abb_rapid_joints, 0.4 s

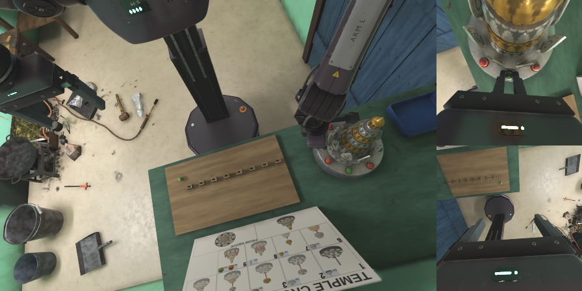R joints 158 45 -125 125 -81 46 159, 363 -200 456, 0 0 -100, 0 -100 0, 110. L joints 85 51 -123 96 -61 -25 21, 459 358 63, 14 31 -94, 91 -41 0, 16. Torso joints 871. Base. Camera 640 101 778, -35 -10 -93, 23 95 -19
T_ROB_R: MoveAbsJ [158.5,45.1,-125.2,125.1,-80.8,46.4,158.8], vmax, fine, tool0;
T_ROB_R: g_MoveTo 110.0;
T_ROB_L: MoveAbsJ [85.3,51.3,-122.7,95.6,-60.9,-25.2,20.9], vmax, fine, tool0;
T_ROB_L: g_MoveTo 16.5;
Set_torso [870.6];
Set_base [0.0,0.0,0.0];

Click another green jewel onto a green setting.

T_ROB_R: MoveAbsJ [158.1,44.7,-125.4,124.6,-80.6,46.3,158.7], vmax, fine, tool0;
T_ROB_L: MoveAbsJ [83.9,50.4,-122.8,93.8,-59.4,-25.1,20.1], vmax, fine, tool0;
T_ROB_L: g_MoveTo 0.0;
Set_base [0.1,0.0,0.0];
